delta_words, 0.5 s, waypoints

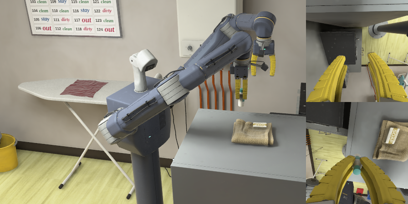R 313 845 1695, 0 100 0, -24 0 -97, 10. L 440 819 1862, 0 100 0, -97 0 23, 60. Camera 946, -4 44 90, 100 8 0

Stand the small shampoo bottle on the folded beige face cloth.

R right 9 up 26 near 57 tipaway 0 close 4 L right 0 close 1
